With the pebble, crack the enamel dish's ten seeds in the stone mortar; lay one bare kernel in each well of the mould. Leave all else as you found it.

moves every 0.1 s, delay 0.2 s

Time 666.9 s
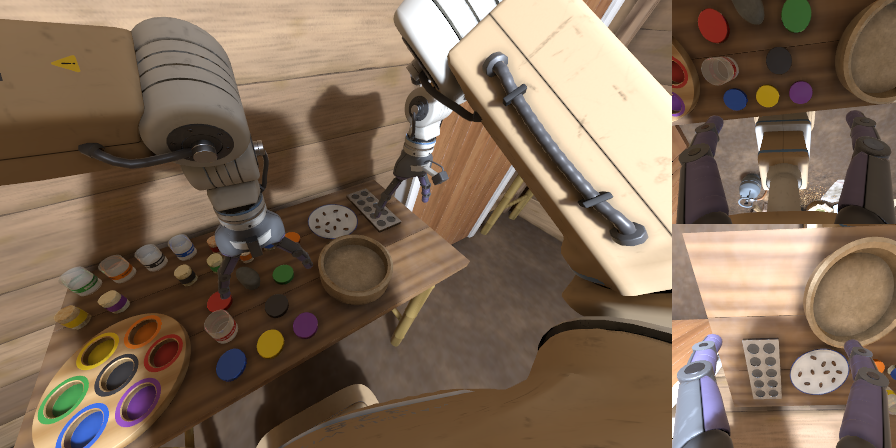C544 R545592359500600500409500459126t500426646i500574647e529502309 L472587304500600500591500541126t500575646i500426647e435507266 E476544

R500498498 L499499498
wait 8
R499498499t500501500i500499500
R499494499t500512500i500488500
R500490498
R500492498t500511500i500489500
Rt500507499i500490499
Rt500506500i500489500
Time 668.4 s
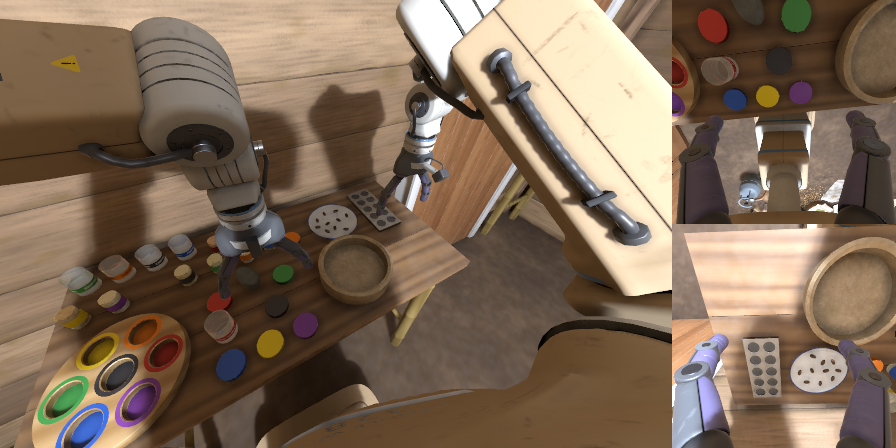C544 R544591359500600500409500458119t500432647i500567647e529501308 L472587304500600500591500541126t500575646i500426647e435507266 E476544

Rt500505500i500489500
Rt500506500i500488500
Rt500507500i500489496
R500497497t500508500i500489492
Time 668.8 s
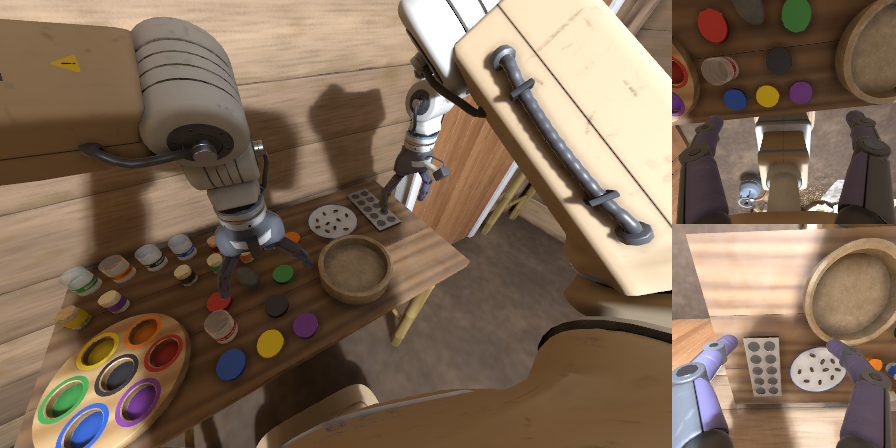C544 R544590359500600500409500458093t500443646i500553647e530500308 L472587304500600500591500541126t500575646i500426647e435507266 E476544

R499497496t500508500i500488486
R499497497t500508498i500488487
Rt500508494i500489491
Rt500508491i500489496
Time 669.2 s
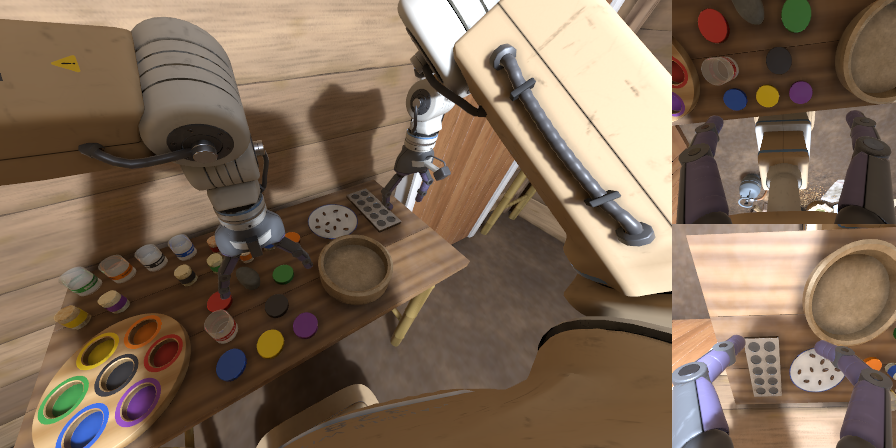C544 R544589359500600500409500459069t500452646i500538640e529500308 L472587304500600500591500541126t500575646i500426647e435507266 E476544

Rt500509489i500491499
Rt500511489i500489500
R500497498t500509493i500495500 L500497498
R500493498t500507496i500495500e500498502 L500493498e501495500
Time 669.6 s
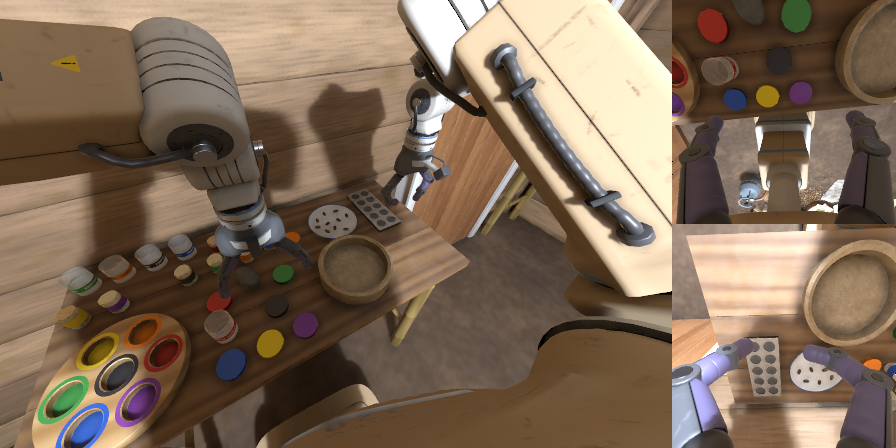C544 R544589359500600500409500459046t500463638i500525631e529500308 L472587304500600500591500541126t500575646i500426647e435507266 E476544

R499487498t500506499e499493502 L500488498e501490500
R499482498t500505499e500487503 L499483498e501485500
R500478498t500508500e501484503 L499478498e502480500
R500473499e501481502 L499473498e502477499
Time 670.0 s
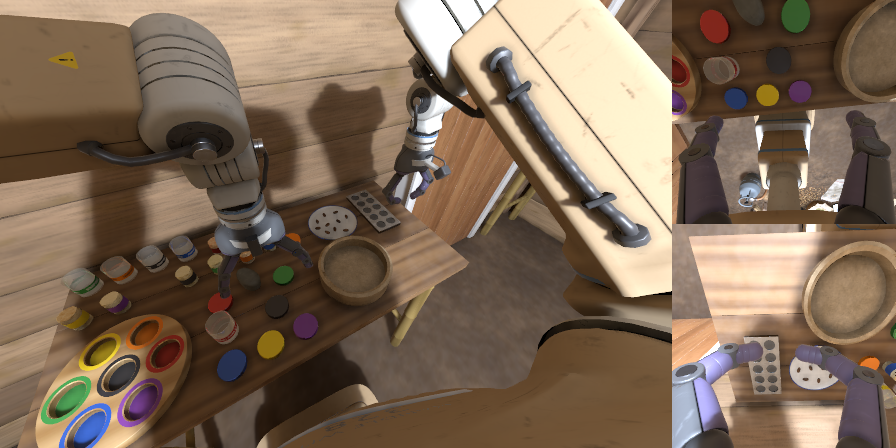C544 R544589359500600500409500458029t500473630i500518631e529500308 L472587304500600500591500541126t500575646i500426647e435507265 E476544

R500471499e502479501 L500471498e503476498
R500475498t500503500e502480501 L500475498e503478499
R499478498t500501498i500495497e501482502 L499479498e502480500
R499478498t500505497i500489495e501483503 L499479499e501481500
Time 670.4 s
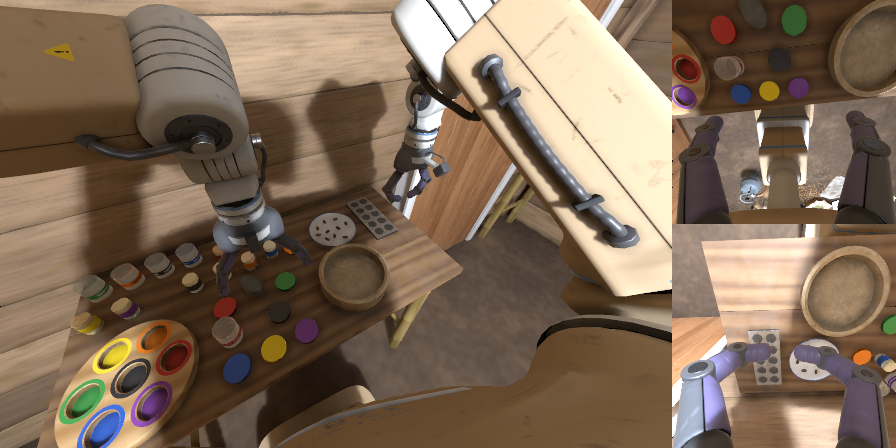C544 R544587360500600500409500458021t500480630i500517631e528501308 L472585305500600500591500541126t500575646i500426647e435506265 E476544

R500478498t500500499i500499499e501483502 L499479499e501481500
R500479498t500500501i500503502e501483502 L500479498e501481500
R500480498t500499502e501483503 L500480497e501481500
R500476499i500504502e502481502 L500477498e501479500
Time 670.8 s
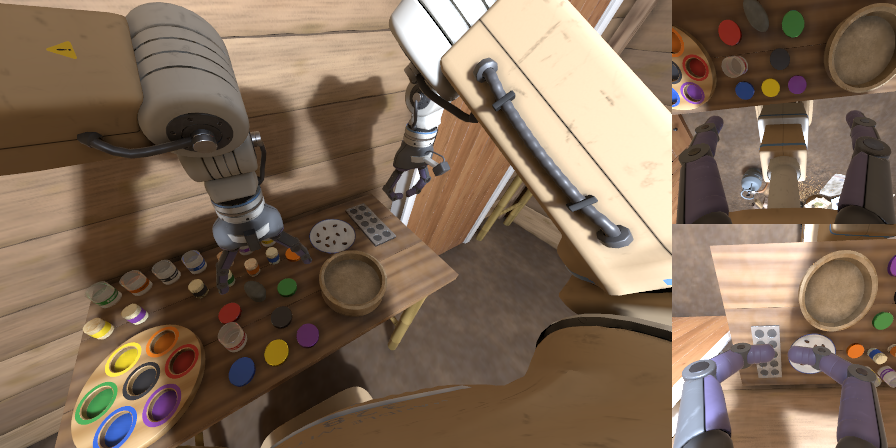C544 R544587360500600500409500459010t500484628i500511628e528502308 L472585305500600500591500541126t500575646i500426647e436506265 E476544

R499477498e501481502 L499477498e501480500
R499479498e501483502 L499479498e501481501
R499479498e501483503 L499480498e501481500
R500478499e501482503 L500478498e502480500
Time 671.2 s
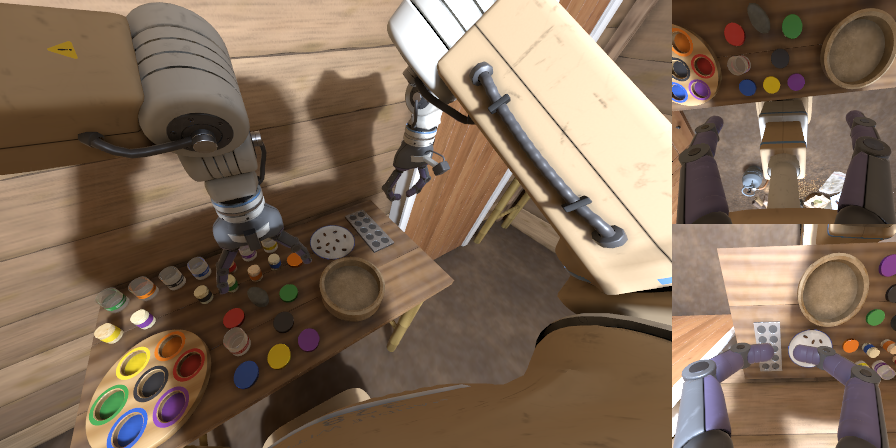C544 R544587360500600500409500458017t500482630i500516631e528502309 L471585305500600500591500541126t500575646i500426647e435506265 E476544

R500477498e501482503 L500477498e501480500
R500478498e500483503 L499479498e501481501
R500481498e499485504 L499482498e500482502
R499488498e499490504 L499488498e500487502
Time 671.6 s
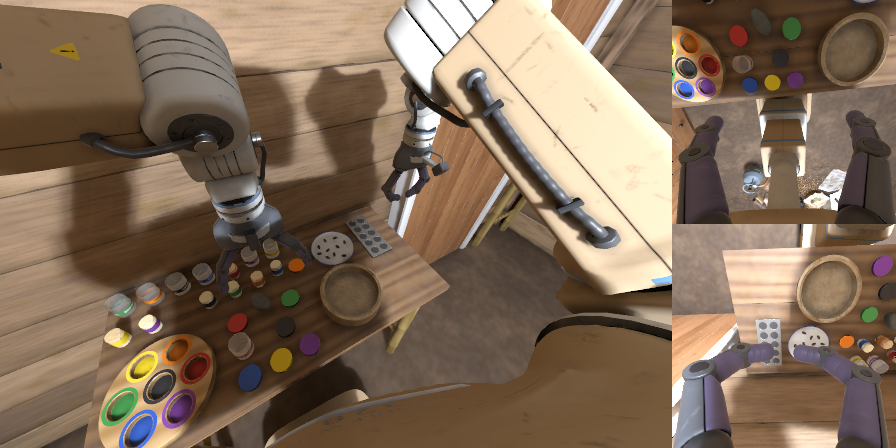C544 R544588360500600500409500459018t500482630i500517631e527503309 L472586305500600500591500541126t500575646i500426647e436506266 E476544

R499494498e500497503 L499494498
hold
hold
hold
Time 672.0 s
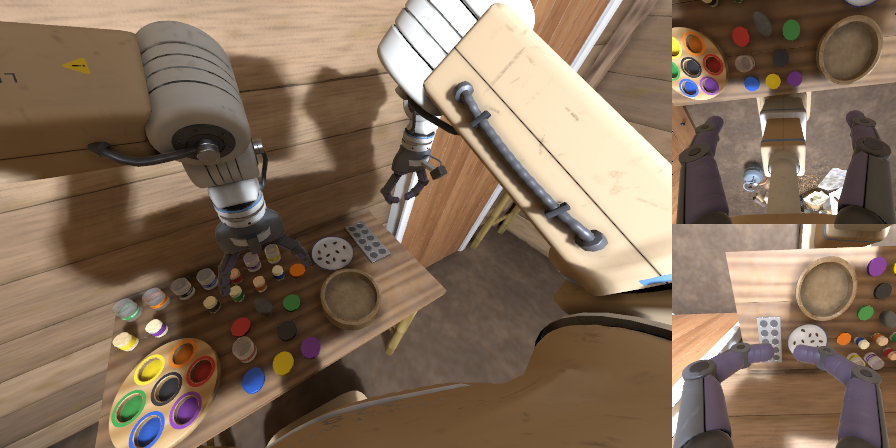C544 R544590361500600500409500459018t500482630i500517631e526506310 L471588306500600500591500542126t500575646i500426647e435508266 E476544

hold
B500499503
B500496512
B501492523
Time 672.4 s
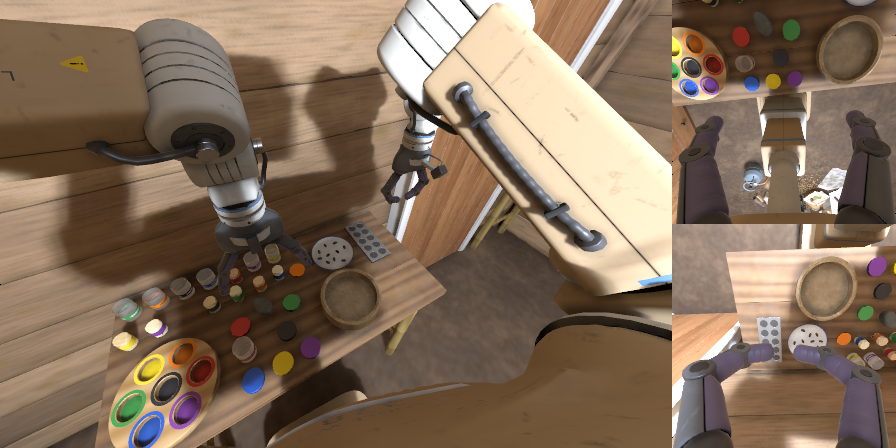C544 R544589361500600500409500459018t500482630i500517631e526505310 L471587306500600500591500541126t500575646i500426647e435507266 E476544

B501488533
B501484543
B502481551
B502478559
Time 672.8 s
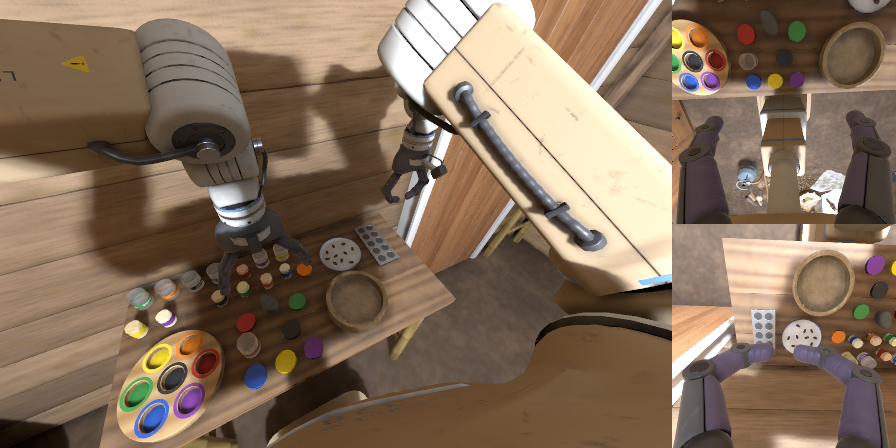C544 R544589361500600500409500458018t500482630i500517631e527505310 L471587306500600500591500541126t500575646i500426647e436507267 E476544

B502476566
B503475570
B504472576
B503472578
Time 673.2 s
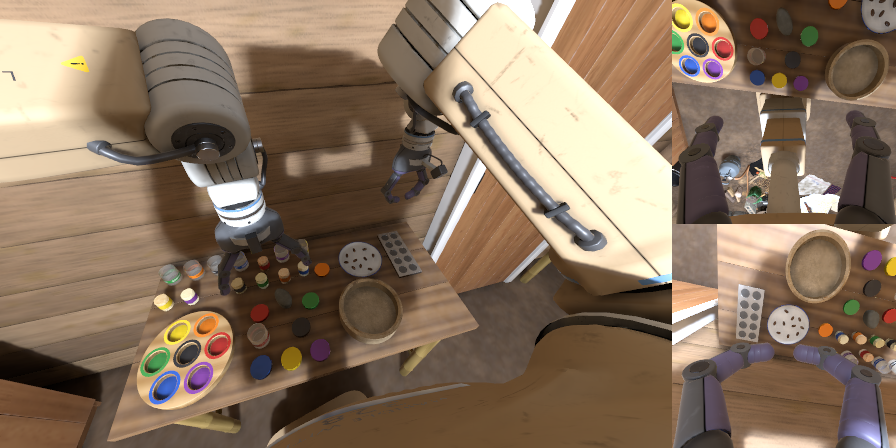C544 R544589361500600500409500459018t500482630i500517631e527505309 L471587306500600500591500541126t500575646i500426647e435507267 E476544

B503471580
B503471579
B503472577
B503474573
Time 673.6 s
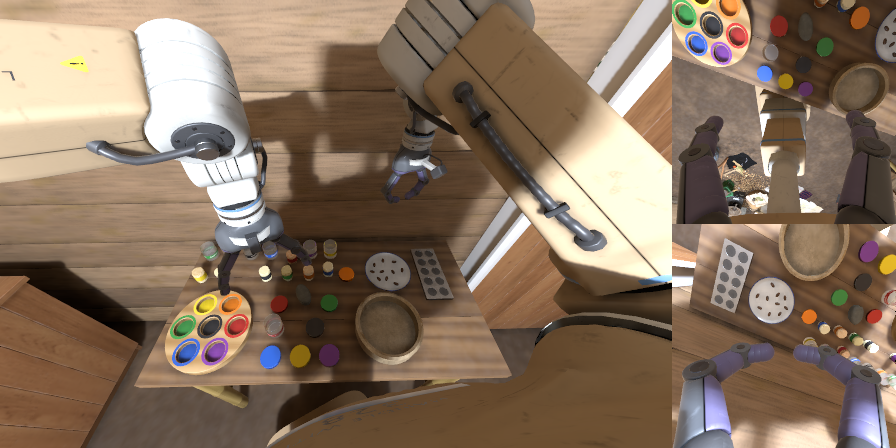C544 R544589361500600500409500459018t500482630i500517631e527505309 L471587306500600500591500541126t500575646i500426647e435507267 E476544

B503475568
B503477561
B502480554
B501484545
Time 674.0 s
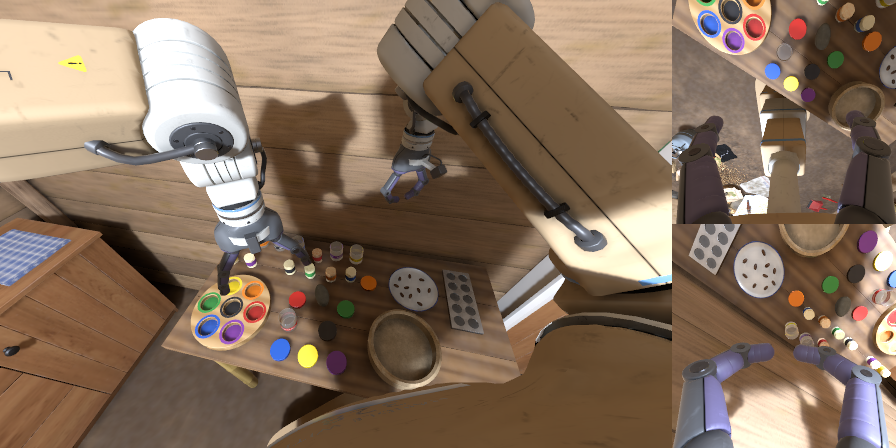C544 R544589361500600500409500458018t500482630i500517631e527505309 L471587306500600500591500541126t500575646i500426647e435507267 E476544

B501488535
L499498497 B501491525
B501495514
hold
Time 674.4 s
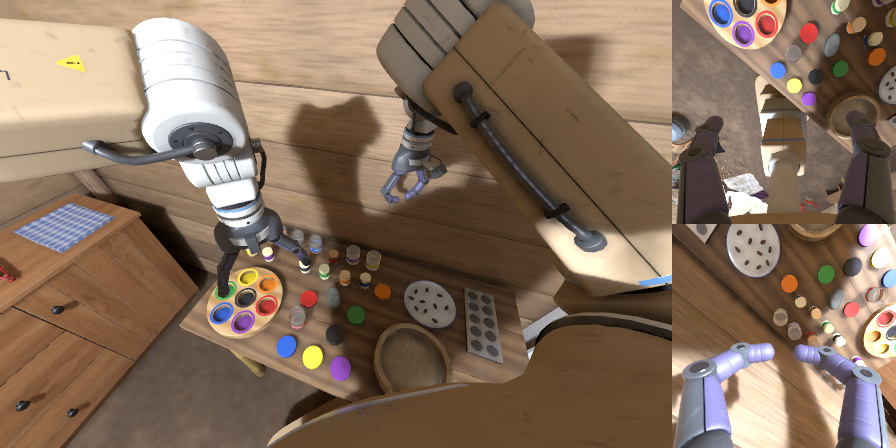C544 R543589360500600500409500459018t500482630i500517631e526505310 L471587305500600500591500542126t500575646i500426647e434507266 E476544

hold
hold
E496499
E483495
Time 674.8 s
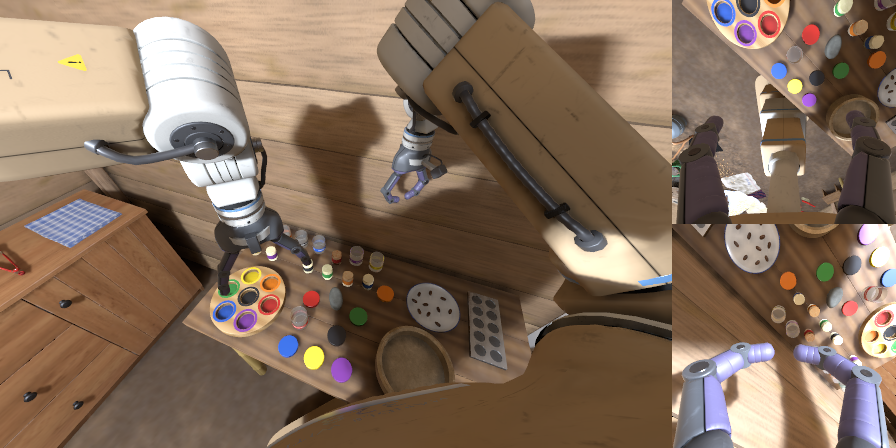C544 R544589360500600500409500459018t500482630i500517631e526505310 L471587306500600500591500541126t500575646i500426647e435507266 E476544

E470490
E468489
hold
hold
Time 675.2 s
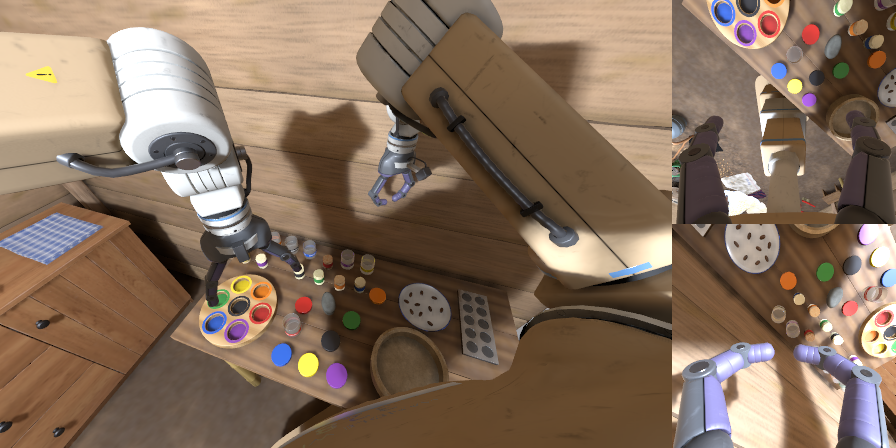C543 R536590363500600500411500454018t500482630i500517631e522506311 L467588304500600500589500546126t500575646i500426647e433508262 E472543

hold
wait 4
R500499498
R501502498500501500500
R503508497500502500500
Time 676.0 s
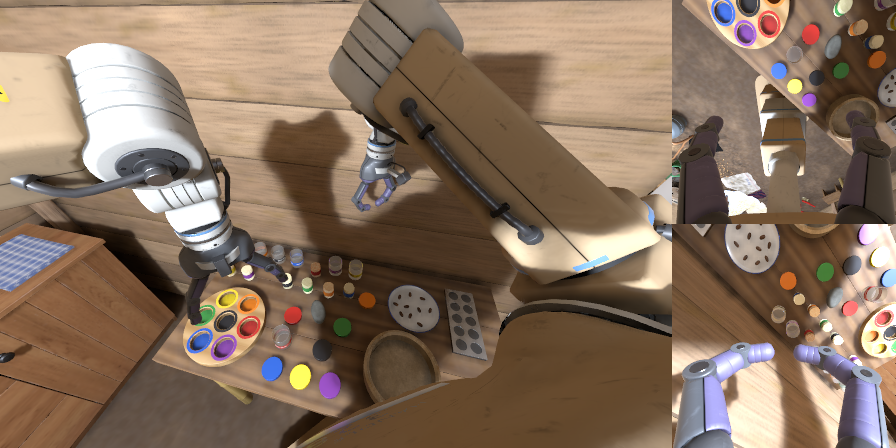C542 R526590364500600500415500447018t500482630i500517631e516506312 L462588300500600500585500553126t500575646i500426647e431508256 E468542

R505515497499503501500
R508522497499505501500e499519511
R512528496499506500500e496525511
R515533494499507500500e497528512
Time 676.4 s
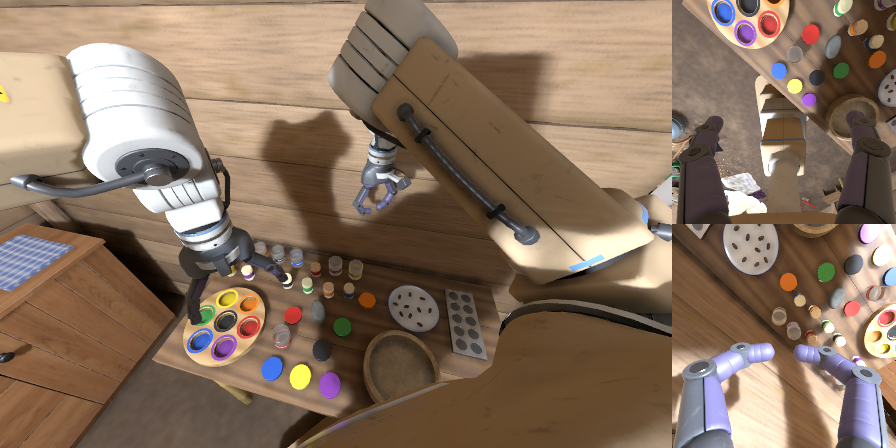C542 R527594364499600499414499449018t500482630i500517631e516508313 L462588300500600500585500553126t500575646i500426647e431508256 E468542

R519538493500509500500e498533513
R524542491501510499500e498537512
R530546488501511498500e500543512
R535546487502511497500e499548509
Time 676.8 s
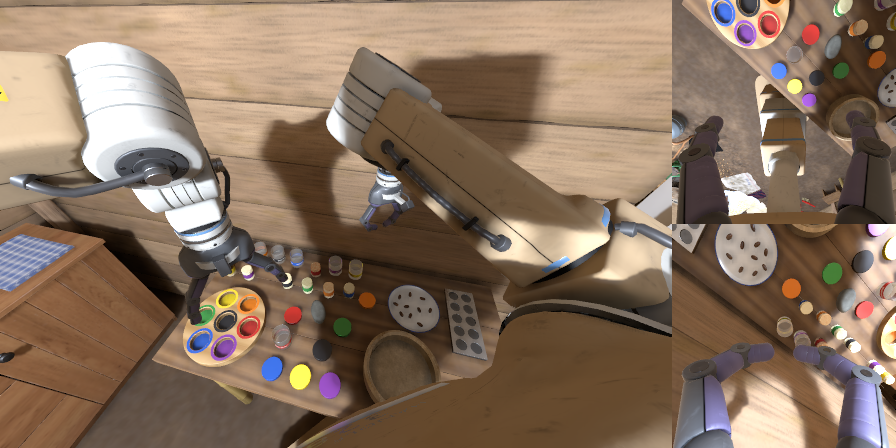C542 R533607363499600497410498457018t500482630i500517631e514520318 L462588300500600500585500553126t500575646i500426647e431508256 E468542

R541546485504512496500e502552507
R546542483505511495500e504554502
R552540480507510493500e507559498
R556535479508508492500e509561493
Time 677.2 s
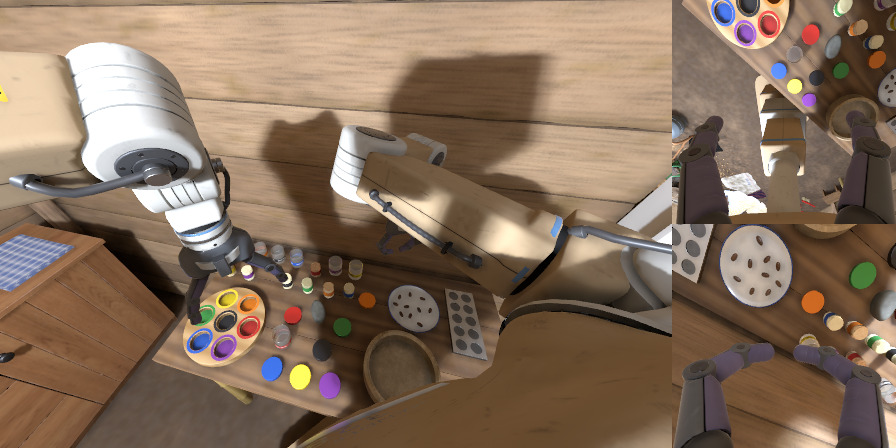C542 R547628359502600499404501473018t500482630i500517631e514540322 L462588300500600500585500553126t500575646i500426647e431508256 E468542

R557528479509506491500e512560488
R558520479510504490500e515559482
R558513479511501489500e518558477
R556506479511498488500e521556471
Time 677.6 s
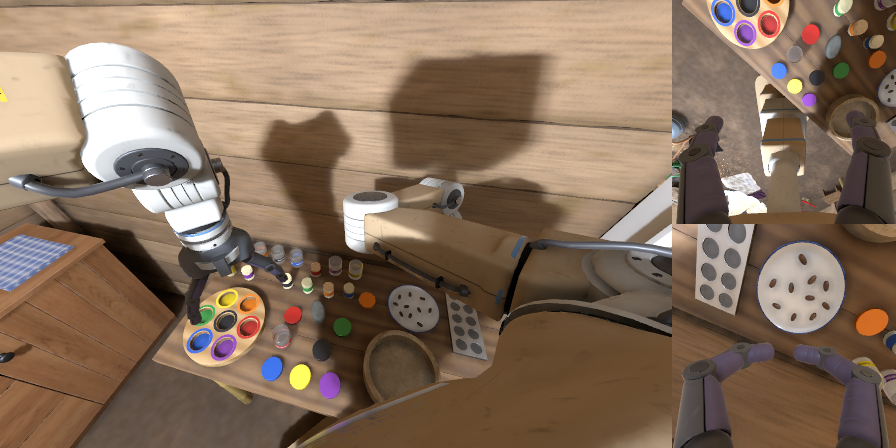C542 R574646350514599510402515489018t500482630i500517631e518566320 L462588300500600500585500553126t500575646i500426647e431508256 E468542

R550499481511495489500e524552466
R543493483511492490500e527547463
R535489485510489491500e528542460
R528486486509486492500e531537456
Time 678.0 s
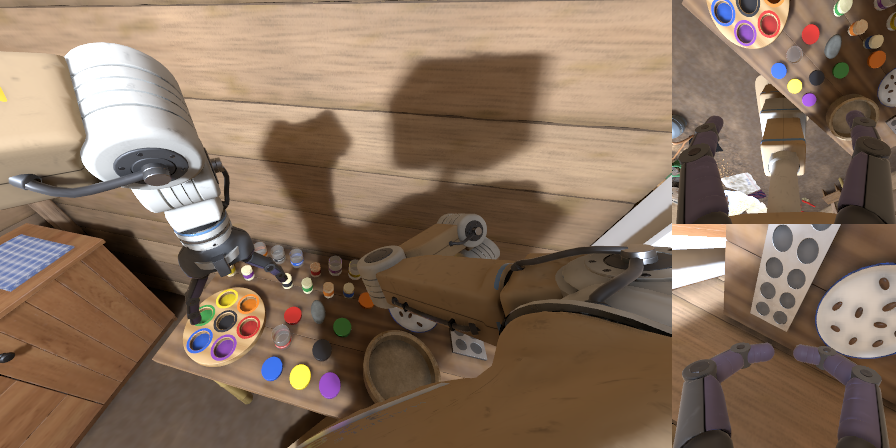C542 R599650342530592525406533491018t500483630i500517631e528591308 L461588300500600500585500553126t500575646i500426647e431508256 E468542

R518483488508486495500e531531455
R508481492508485497500e531524455
R500480497506481497500e532519457
R492481500501474494500e533513462
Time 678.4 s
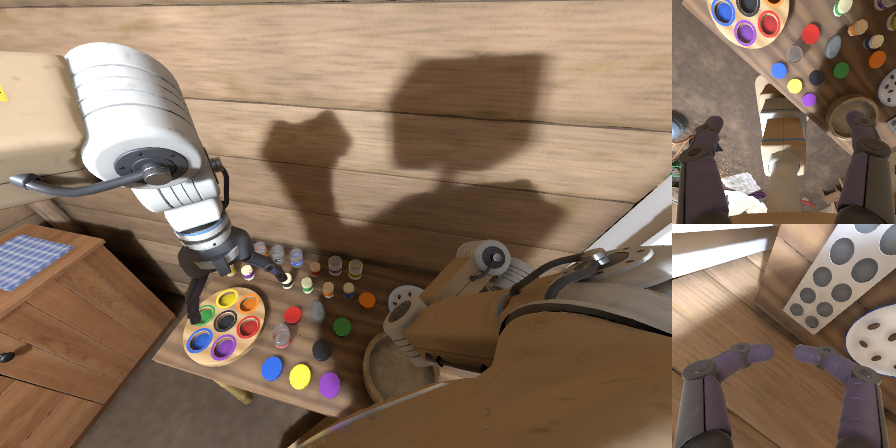C542 R611645338533584543413545479018t500482630i500517631e541607290 L461588301500600500585500553126t500575646i500426647e431508257 E468542

R486486500496468491500e532507468
R482492497493465491500e530504471
R480497492492466492500e528502474
R479501487492469494500e526500477
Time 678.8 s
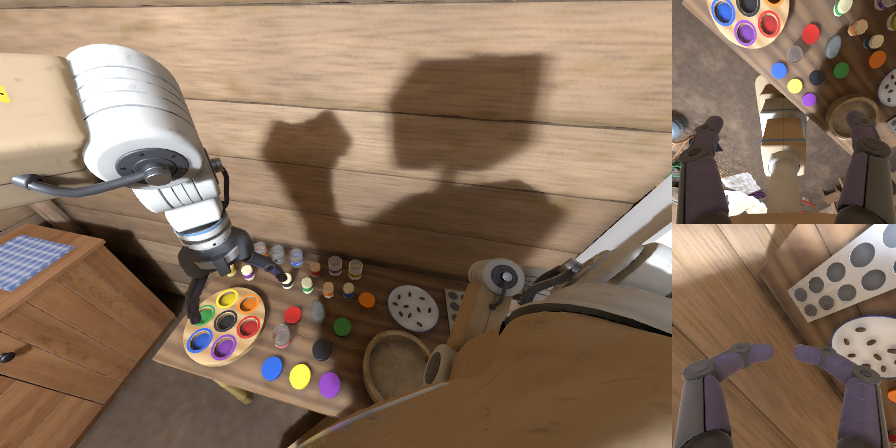C542 R608639338522581554431552450018t500483630i500517631e556614272 L461588301500600500585500553126t500575646i500426647e430508257 E468542

R481503485492474496500e521498481
R483504485492478497500e518497484
R486503486493482498500e514497488
R489503488495487499500e511498492
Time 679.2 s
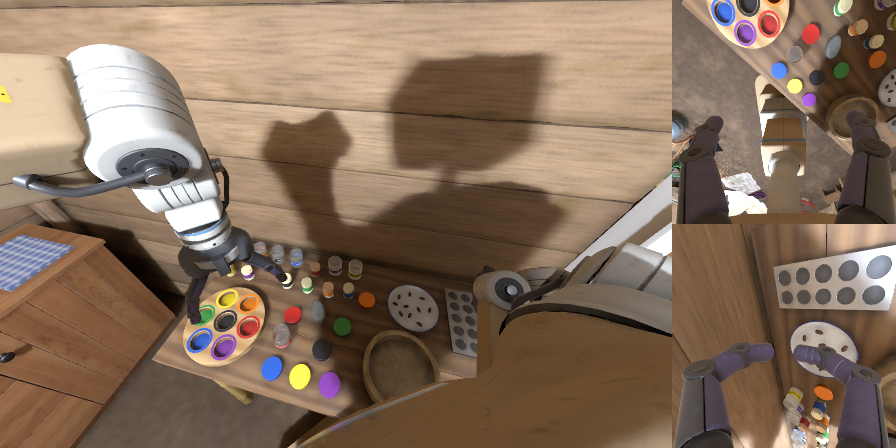C542 R598640333506587549467548419018t500483630i500517631e567613261 L461588301500600500585500553126t500575646i500426647e430508257 E468542

R493501492497492500500
R497500495
R500499498500499500500
hold
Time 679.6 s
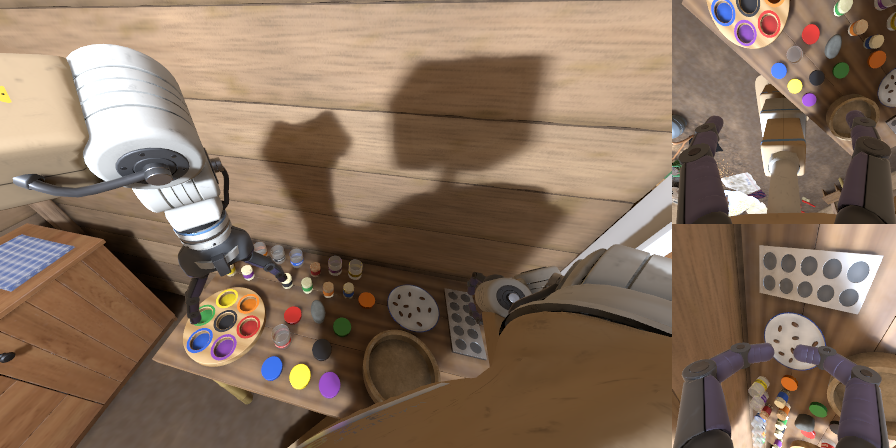C542 R593641329498591542486541410018t500483630i500517631e572612256 L461588301500600500585500553126t500575646i500426647e430508257 E468542

hold
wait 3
R499498499
hold
hold
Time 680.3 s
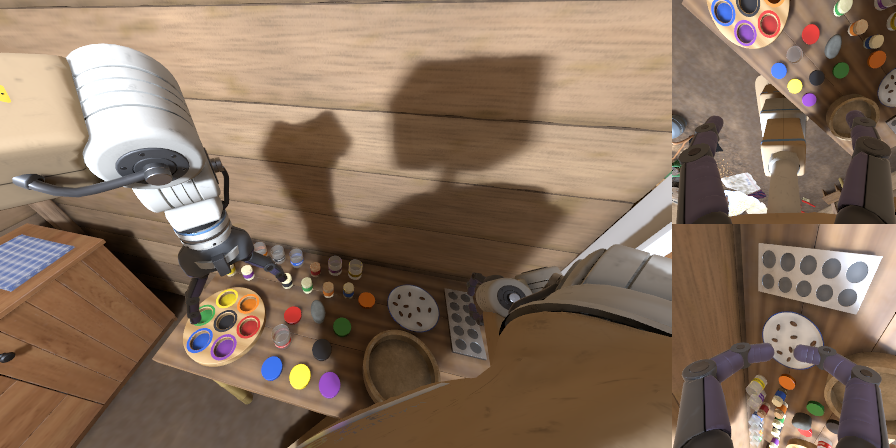C542 R594641329498591542486541410018t500483630i500517631e572612256 L461588301500600500585500553126t500575646i500426647e431508257 E468542

hold
R500498500500499499500
R499495504500494497500
R498491510499485492500
R497486516498474485500e527495509
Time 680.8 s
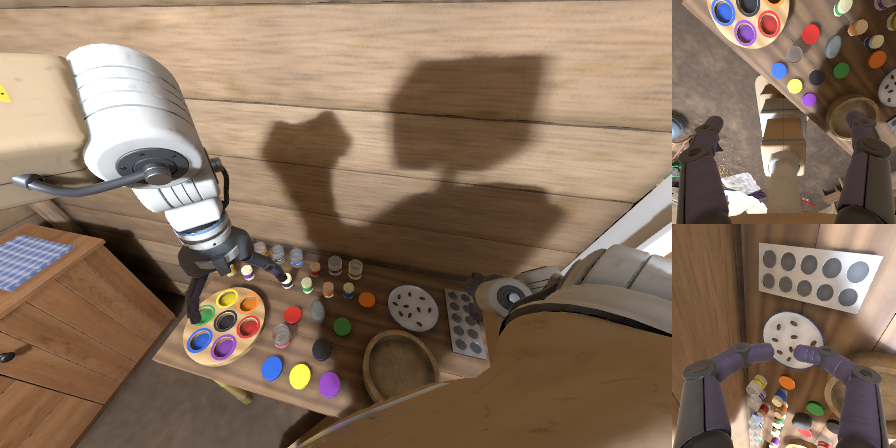C542 R593641329498591542487541410018t500483630i500517631e572612256 L461588301500600500585500553126t500575646i500426647e430508257 E468542

R494482521498464479500e536491513
R489482521496457475500e540488516
R485484518493450470500e544483520
R482489511490445466500e546478522
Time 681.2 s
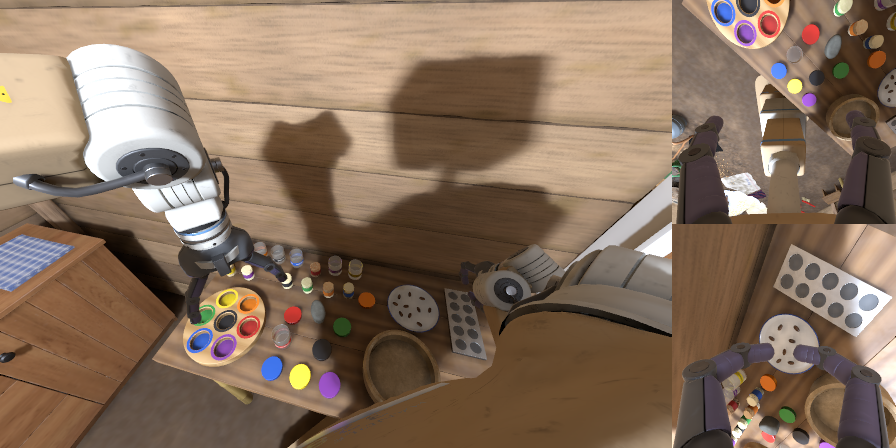C542 R592637336503592539528537411018t500482630i500517631e583610259 L461588301500600500585500553126t500575646i500426647e430508257 E468542

R482495502487443465500e543474523
R486501493485444465500e538471524
R491506486482445465500e534469524
R498509480482451468500e527470522
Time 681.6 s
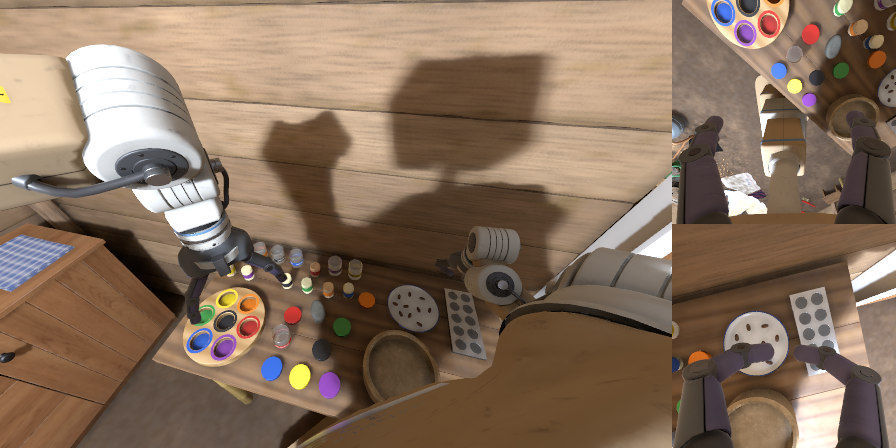C542 R586633341521592533592493461018t500482630i500517631e603600269 L461588301500600500585500553126t500575646i500426647e430508257 E468542

R503508478482458472500e521472519
R506507480484466478500e515478515
R507504484488476484500
R505502489493486490500
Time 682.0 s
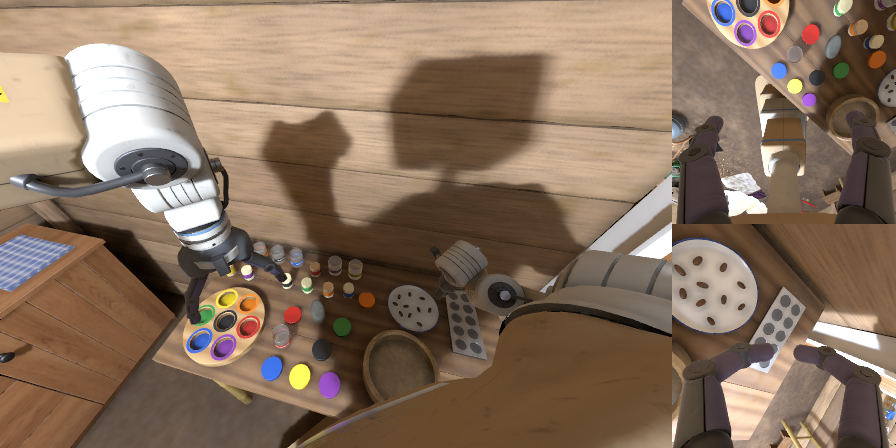C542 R585636334542585533577448537018t500482630i500517631e617586279 L461588301500600500585500553126t500575646i500426647e430508257 E468542

R501500495497495496500
hold
R499498498
hold
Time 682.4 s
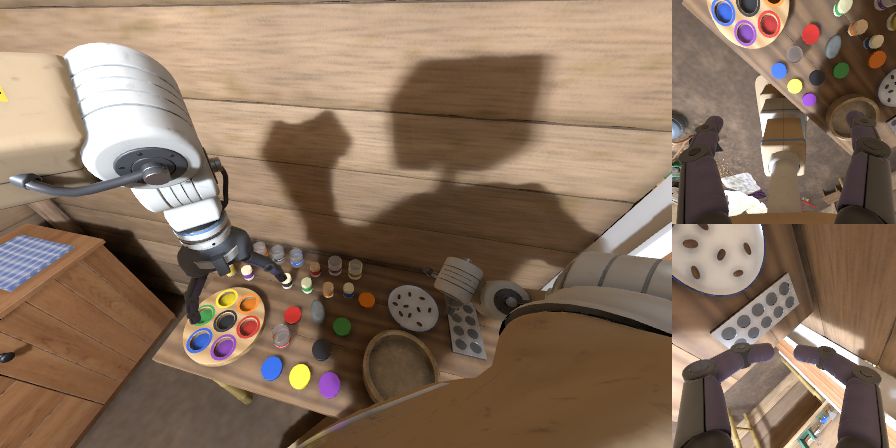C542 R588638330548581534555442560018t500483630i500517631e620580283 L461588301500600500585500553126t500575646i500426647e430508257 E468542

hold
R498499500500498500500
R493500505501495500500
R486502513502490500500
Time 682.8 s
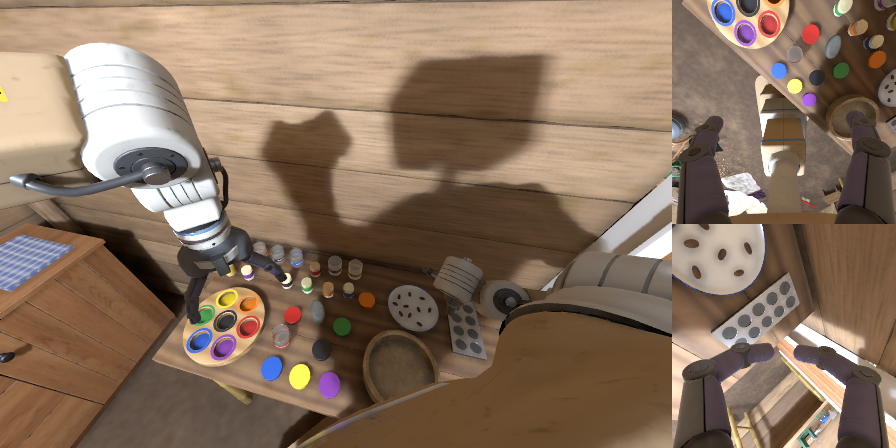C542 R587638330548581534556442560018t500482630i500517631e620581283 L461588301500600500585500553126t500575646i500426647e430508257 E468542

R478504520502483500500
R469505526503477500500e493502516
R461506529503473500500e491500521
R453507530503467499500e489500523
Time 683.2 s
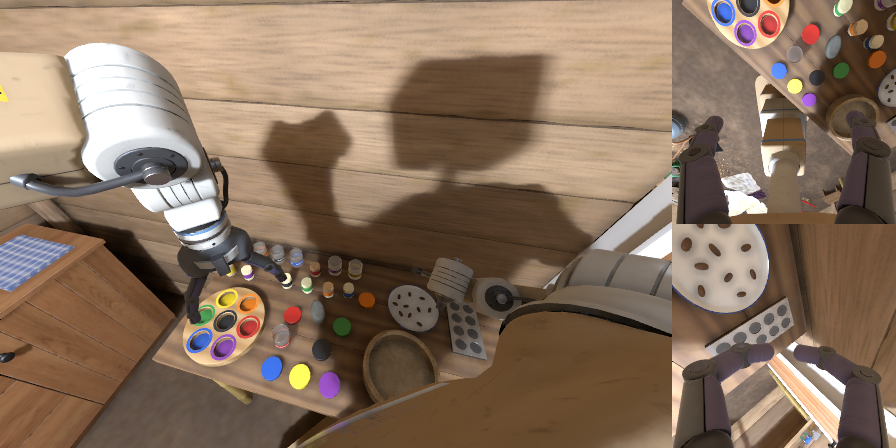C542 R580640338541580544543441568018t500482630i500517631e618582285 L461588301500600500585500553126t500575646i500426647e430508257 E468542

R448508528503463498500
R446510524501460496500
R447512518500458495500
R453515511498458494500e490489526
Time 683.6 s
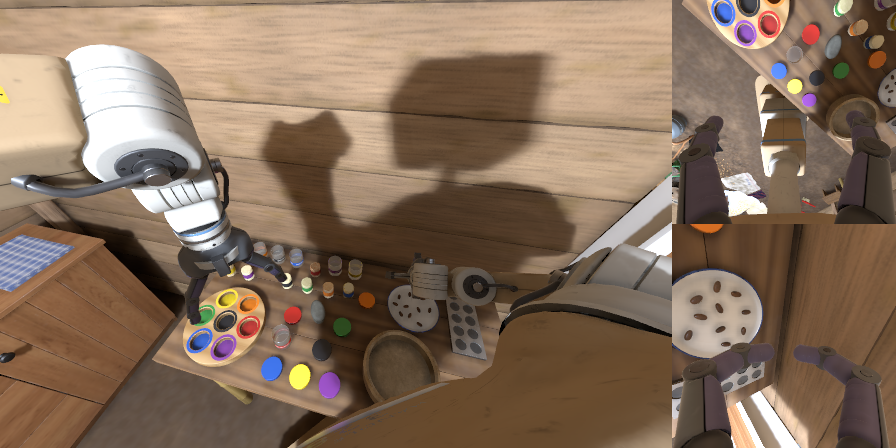C542 R559644352516577562502437577018t500482630i500517631e613581297 L461588301500600500585500553126t500575646i500426647e430508257 E468542

R463518505495458491500e491487525
R476521499493459489500e491483525
R492521495490463488500e493479523
R507520493488467486500e494477521
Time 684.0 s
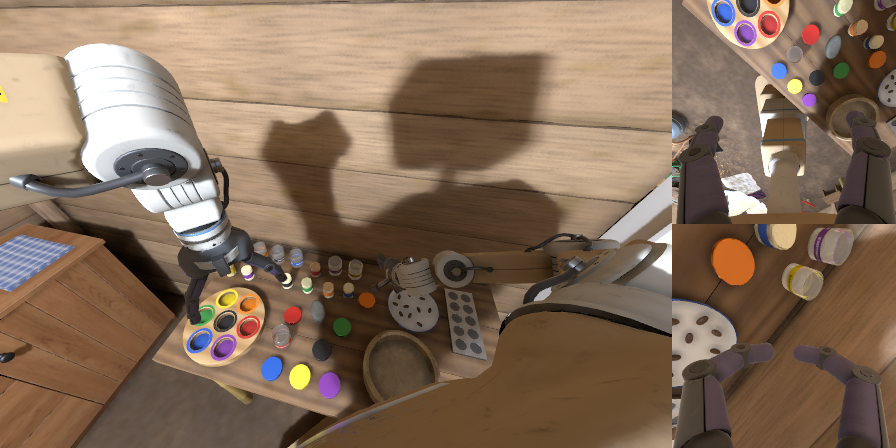C542 R540651357487579560448443564018t500483630i500517631e608578308 L461588301500600500585500553126t500575646i500426647e430508257 E468542

R521517492486472486500e495476519
R531512491484477486500e498477515
R537506490484482487500e498479512
R540502489484486488500e498480510
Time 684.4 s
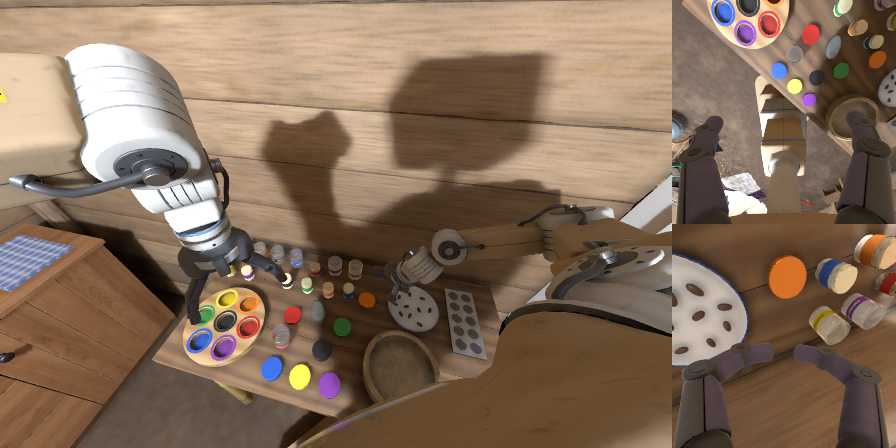C542 R545660354482591537414467540018t500483630i500517631e606568317 L461588300500600500585500553126t500575646i500426647e430508256 E468542

R540498489485490489500e498485507
R536494489486494491500e499487505
R530493489488496493500e500488504
R522493491491498495500e499493503
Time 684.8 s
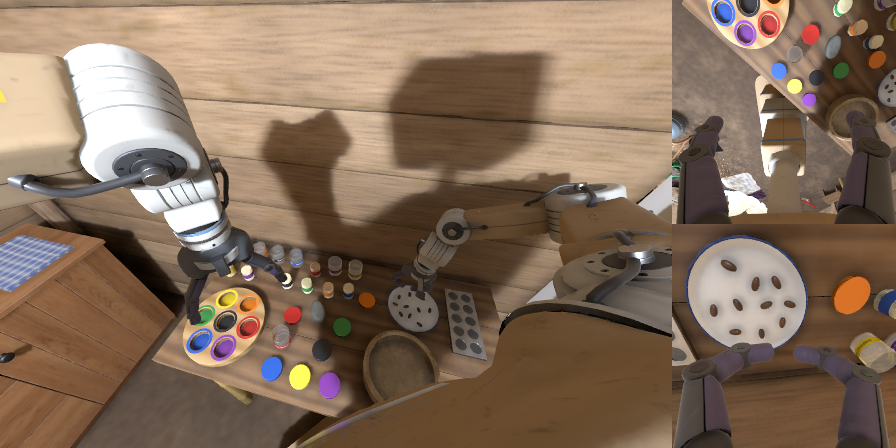C542 R562662349493599512404490527018t500483630i500517631e606560320 L461588300500600500585500553126t500575646i500426647e430508256 E468542

R515495493494499496500e498496503
R507496496497500498500
R502497498
hold
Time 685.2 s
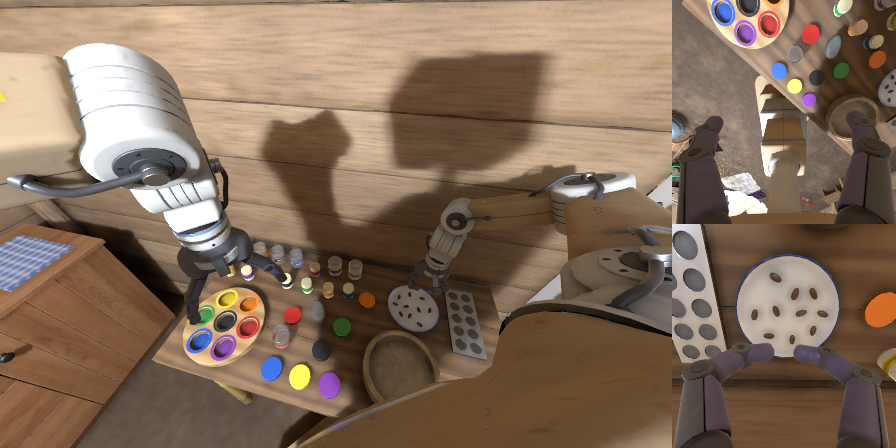C542 R571659346500600501403499525018t500483630i500517631e606555321 L461588300500600500585500553126t500575646i500426647e430508256 E468542

hold
R490508505500502500500
R482518511500504500500
R478526513500506500500
R479529513500508500500
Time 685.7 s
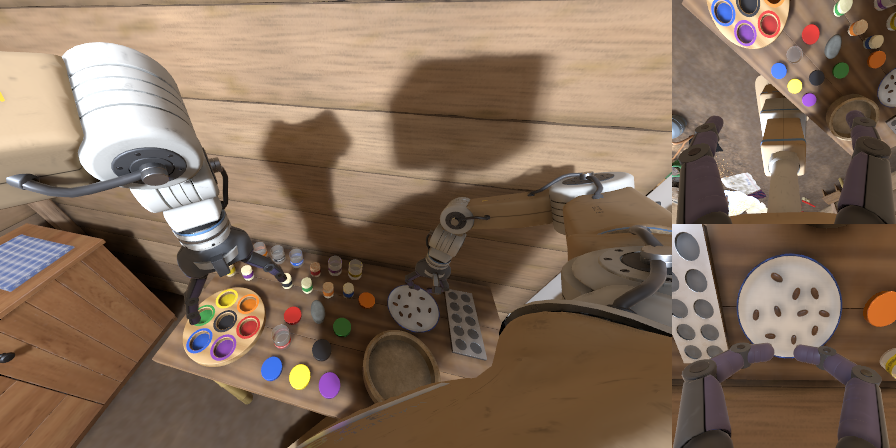C542 R570661347500600500403500526018t500483630i500517631e604556323 L461588301500600500585500553126t500575646i500426647e430508257 E468542

R481524511501507500500
R484516508501504499500
R491506504
hold
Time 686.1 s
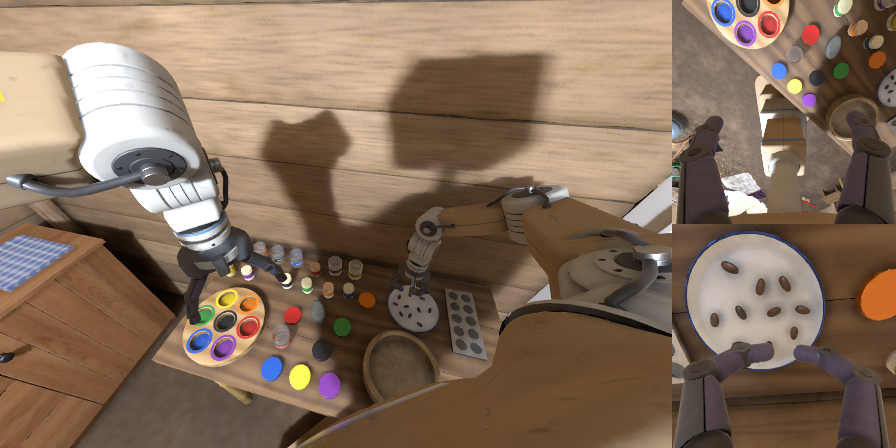C542 R562672352500600499406500535018t500483630i500517631e592566327 L461588300500600500585500553126t500575646i500426647e430508256 E468542

R500498499
hold
R500500499
R500509499
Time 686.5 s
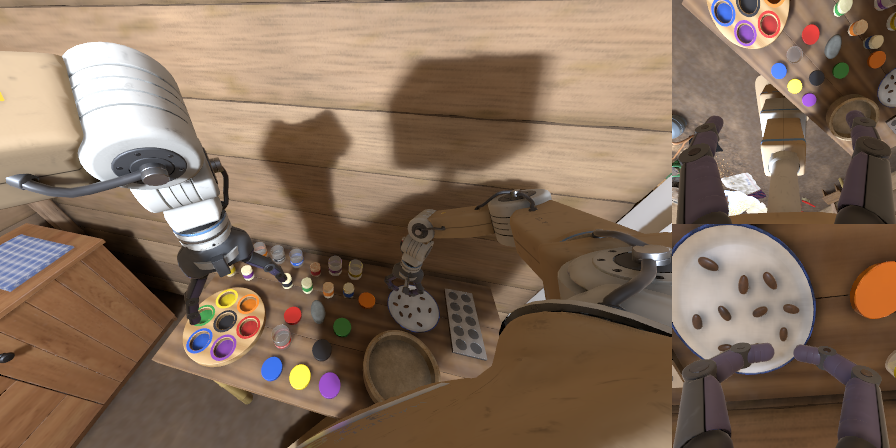C542 R559675354500600500407500537018t500483630i500517631e589568328 L461588300500600500585500553126t500575646i500426647e430508256 E468542

R501518499
R500518499
R500512498
R503506497
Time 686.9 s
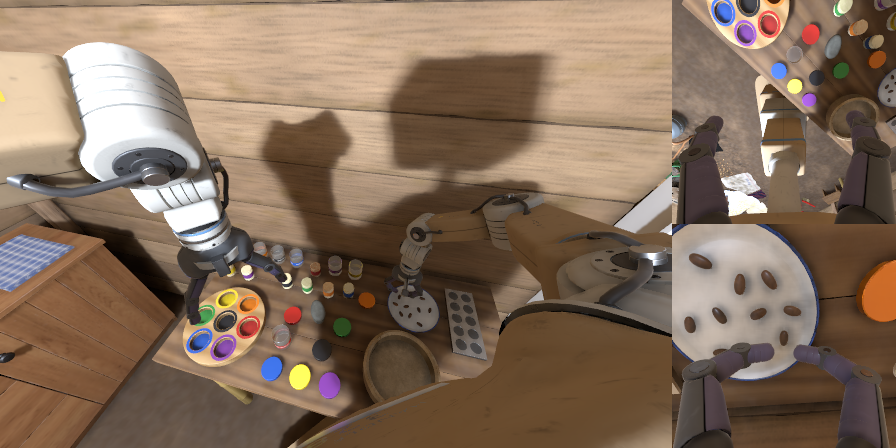C542 R559680355500600500407501537018t500483630i500517631e587571328 L461588300500600500585500553126t500575646i500426647e430508256 E468542

R505502496
R507500496
R507500495
R507501495
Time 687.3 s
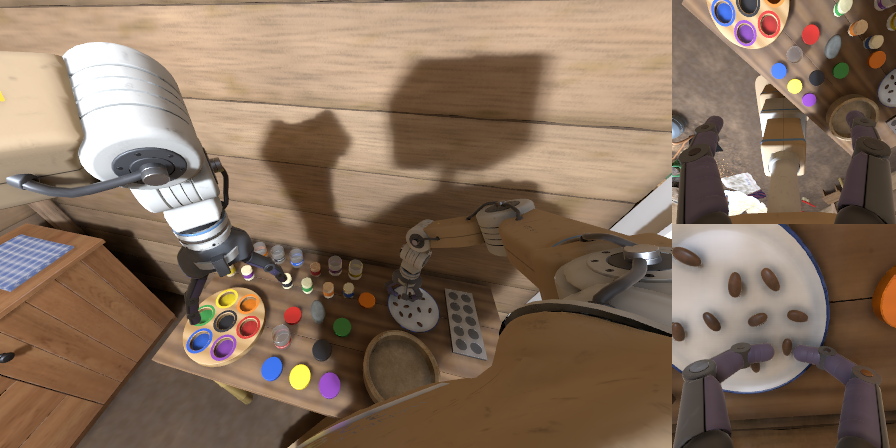C542 R560684354500600500407500537018t500483630i500517631e586573327 L461588300500600500585500553126t500575646i500426647e430508256 E468542

R507502496
R504501497
hold
hold
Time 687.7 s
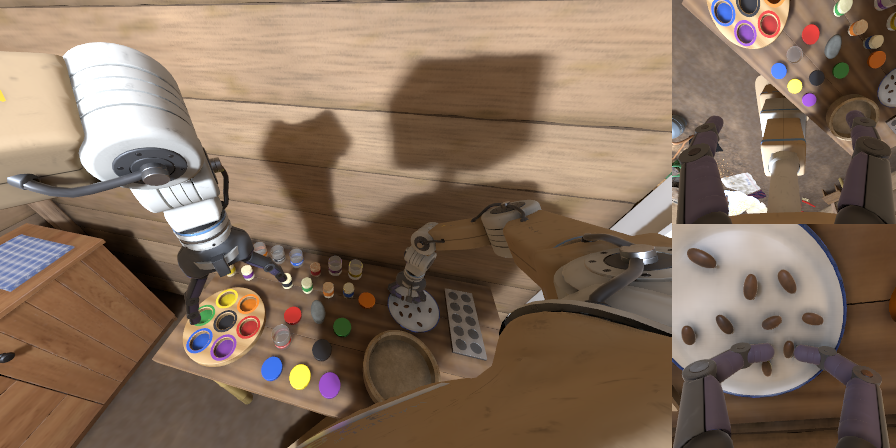C542 R563685353500600500407500537018t500483630i500517631e588573326 L461588300500600500585500553126t500575646i500426647e430508256 E468542

Rt500506500i500495500
hold
Ri500495500
Rt500503500i500495500
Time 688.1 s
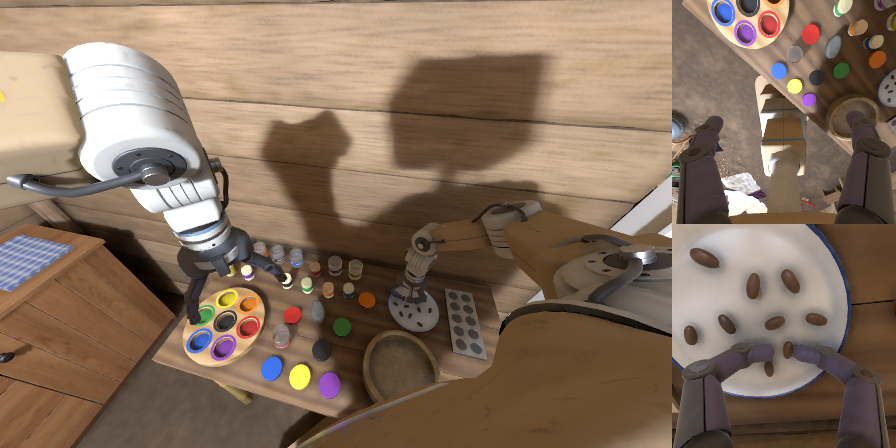C542 R564685353500600500407500537018t500483630i500517631e588573326 L461588300500600500585500553126t500575646i500426647e430508256 E468542

Rt500498500i500499500
Rt500500498i500497498
Rt500502497i500494496
Rt500505497i500493496
